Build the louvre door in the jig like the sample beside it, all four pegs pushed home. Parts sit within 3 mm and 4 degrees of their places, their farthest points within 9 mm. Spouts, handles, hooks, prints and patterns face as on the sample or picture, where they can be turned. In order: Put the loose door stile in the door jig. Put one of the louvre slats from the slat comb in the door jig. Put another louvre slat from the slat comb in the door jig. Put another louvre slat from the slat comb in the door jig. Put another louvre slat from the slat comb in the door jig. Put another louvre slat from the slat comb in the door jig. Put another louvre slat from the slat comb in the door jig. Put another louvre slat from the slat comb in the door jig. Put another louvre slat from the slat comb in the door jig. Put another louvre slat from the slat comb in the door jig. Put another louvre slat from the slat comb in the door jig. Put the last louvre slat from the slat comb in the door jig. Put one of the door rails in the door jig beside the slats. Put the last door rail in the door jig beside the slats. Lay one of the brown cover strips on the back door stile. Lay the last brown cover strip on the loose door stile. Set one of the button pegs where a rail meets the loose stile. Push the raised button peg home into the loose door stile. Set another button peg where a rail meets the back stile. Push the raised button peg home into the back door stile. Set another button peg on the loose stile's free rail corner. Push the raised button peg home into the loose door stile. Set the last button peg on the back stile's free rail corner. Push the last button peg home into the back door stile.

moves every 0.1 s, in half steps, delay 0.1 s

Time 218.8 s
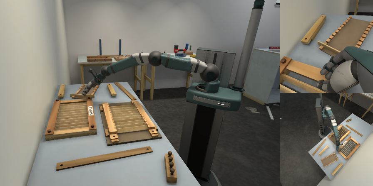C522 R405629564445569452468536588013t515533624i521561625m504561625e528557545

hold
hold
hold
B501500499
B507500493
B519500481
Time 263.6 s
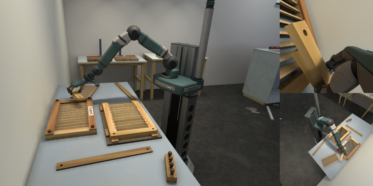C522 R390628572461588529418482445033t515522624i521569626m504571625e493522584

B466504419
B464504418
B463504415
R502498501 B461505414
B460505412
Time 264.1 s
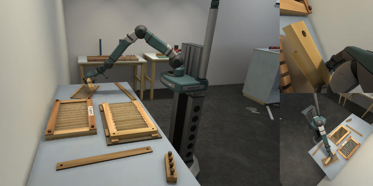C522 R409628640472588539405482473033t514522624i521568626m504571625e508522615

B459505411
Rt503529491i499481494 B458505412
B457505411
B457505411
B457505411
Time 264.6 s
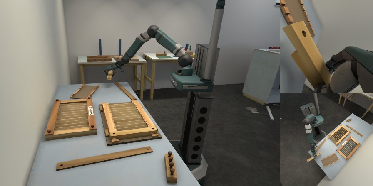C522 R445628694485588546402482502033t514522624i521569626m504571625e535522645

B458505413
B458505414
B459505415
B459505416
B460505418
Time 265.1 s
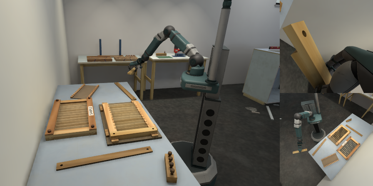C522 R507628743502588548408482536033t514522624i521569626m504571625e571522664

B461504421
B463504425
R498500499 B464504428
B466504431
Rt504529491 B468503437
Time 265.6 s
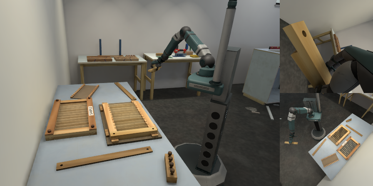C522 R566628764515588546422482560033t514522624i521569626m504571625e606522670

B471503443
R498498499 B473503448
B475502453
B478502460
R498500499 B480502465
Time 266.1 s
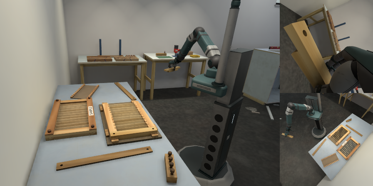C522 R606628768523588542434482573033t515522624i521569626m504571625e632522668

B483502469
B486501475
B489501480
B492501484
R498500499 B495501489
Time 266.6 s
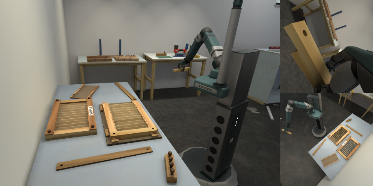C522 R629628767527588540442482579033t515522624i521569626m504571625e644522665

B498501495
B501501497
B506501498
B512501497
B517501494
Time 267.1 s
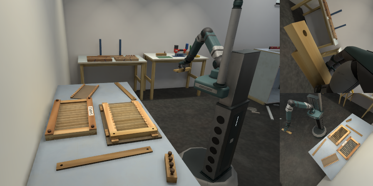C522 R626628768526588540441482579033t515522624i521569626m504571625e643522666

R499500502 B522501492
B527501491
B532500490
R499500502 B536500488
B541500489
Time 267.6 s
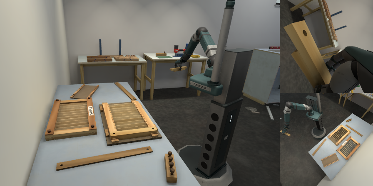C522 R616628781526588540441482578033t515522624i521569626m504571625e634522678

B545499491
B550499490
B554499491
B558498493
B561498493
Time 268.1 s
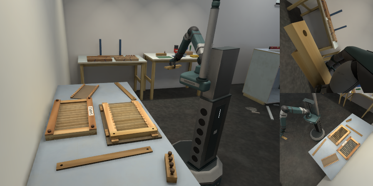C522 R603628800527588540441482579033t515522624i521569626m504571625e619522698

B564498495
B567498498
B570498498
B572498500
B574498501
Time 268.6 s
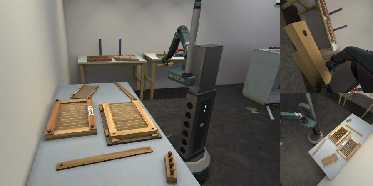C522 R584628829527588540442482580033t515522624i521569626m504571625e600522727

B576499502
B578499503
B578499503
B579499502
B579499503
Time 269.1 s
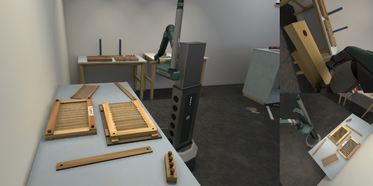C522 R561628861527588540442482580033t515522624i521569626m504571625e577522759

B580499503
B579499502
B579500502
B578500502
B577500502
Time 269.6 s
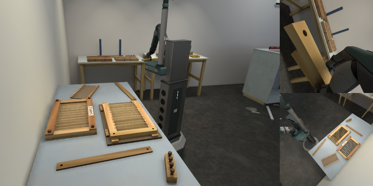C522 R536628894527588540442482579033t515522624i521569626m504571625e552522792

B574500500
B573500501
B570500500
B568500500
B565500500
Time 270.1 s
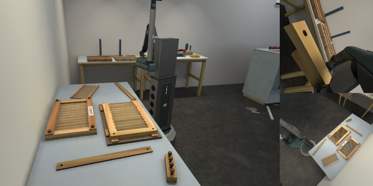C522 R515628924527588540442482579033t515522624i521569626m504571625e530522821

B562500501
B558500501
B554500500
B550500500
B546500500
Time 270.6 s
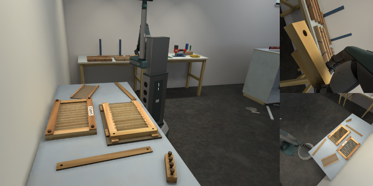C522 R497628947527588540442482579033t515522624i521569626m504571625e513522845

B542500500
B538500500
B533500500
B527500500
B522500500
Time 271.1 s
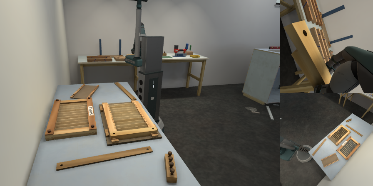C522 R485628963527588540442482579033t515522624i521569626m504571625e502522860

Rt502529491m501492498 B517500500
B513500500
B508500499
hold
B500500501
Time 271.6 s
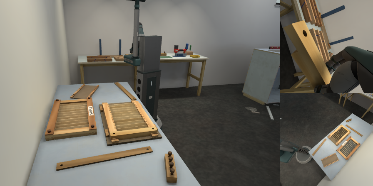C522 R482628967527588540442482579033t514522624i521569626m505571625e498522865

B499500506
B500500511
B501500516
B501500521
R498500499 B501500526
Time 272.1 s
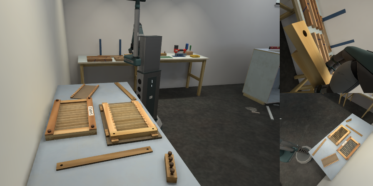C522 R472628965525588541438482576033t514522624i521569626m505571625e495522864

R498498499 B501500530
B501500534
B501500538
B501500542
B501500546
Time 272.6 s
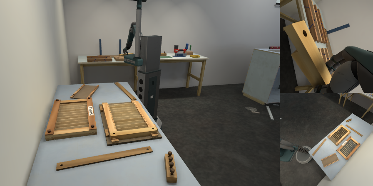C522 R449628957519588544428482567033t514522624i521569626m505571625e485522860

R498500499 B502500550
B502500553
B502500557
B502500561
B502500565
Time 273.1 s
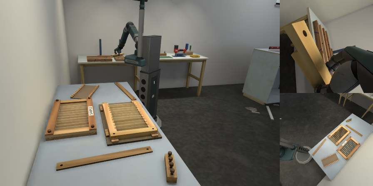C522 R418628942511588547417482553033t514522624i521569626m505571625e470522853

R498498499 B502500567
R498498499501498498500 B502500570
B503500573
R498500499500500500500 B503500576
B503500579
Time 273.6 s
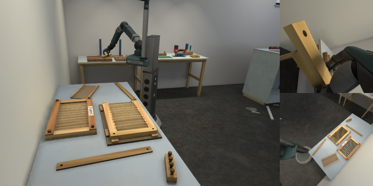C522 R377628909497588548406482527033t514522624i521569626m505571625e453522839

Rt504529491i500482494m499491497 B502500581
B502500583
B503500585
B503500587
B503500589
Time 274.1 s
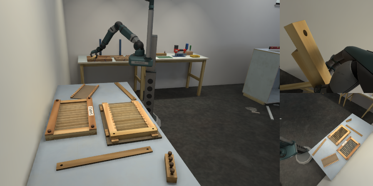C522 R348628867485588546402482501033t515522624i521569625m504571625e439522818

B503500590
B503500591
B503500593
B503500594
R501498498 B504500593
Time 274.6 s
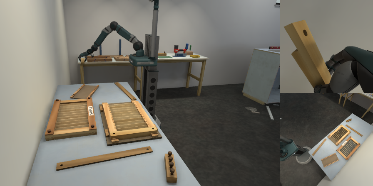C522 R329628803470588537407482467033t515522624i521569625m504571625e431522792

B504500594
B503500594
B503500594
B503500593
B503500592
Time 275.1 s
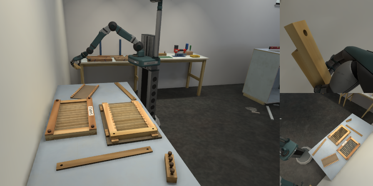C522 R331628747460588527421482441033t515522624i521569625m504571625e432522764

B503500592
B503500591
B503500590
B503500588
B503500586
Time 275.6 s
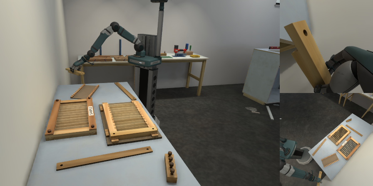C522 R351628690454588513444482419033t515522624i521569625m504571625e442522738

B503500584
B503500582
B503500580
B503500578
B503500575
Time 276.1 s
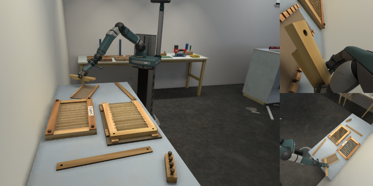C522 R384628647452588499470482406033t515522624i521569625m504571625e458522719

B502500571
R499500502 B502499568
B502499565
B503499562
B502499559
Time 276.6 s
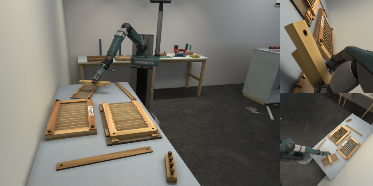C522 R423628617454588486495482402033t515522624i521569625m504571625e474522707

B502499556
B502499551
B502499547
Rt502529491m501492498 B502499543
R500498500 B502499540
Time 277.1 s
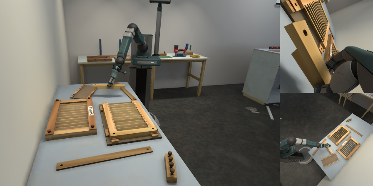C522 R453628604457588479512482402033t515522624i521569625m504571625e488522701

B501499535
B501499531
R499498502 B501499526
B501499522
B501499519
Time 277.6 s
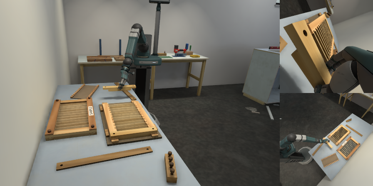C522 R471628599459588474522482404033t515522624i522569625m505571625e497522699

R499500502 B501499514
B501499509
hold
hold
R500498500
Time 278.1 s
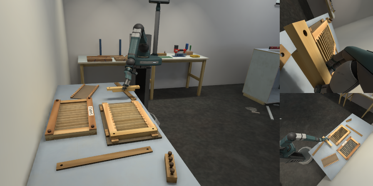C522 R475628598460588474524482404033t515522624i522569625m505571625e499522698

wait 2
R499504484 B500500500
R497508465
R494514448
R494516438497498500500
R494516435
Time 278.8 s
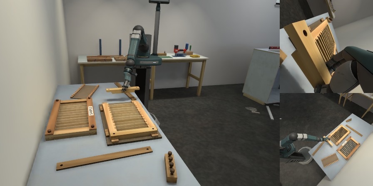C522 R474630590460588474524482405033t515522624i522569625m505571625e499529693

R495516434
R495516434
R495516434497498500500
R495516434
R496516436
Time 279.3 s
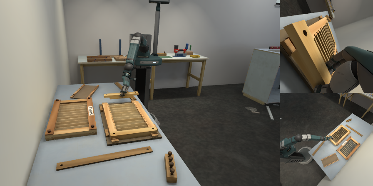C522 R472635573460587472525481405033t515522624i522569625m505571625e498546686

R497512448497500500500
R499508464
R500502483497500500500
Rt504529491
hold
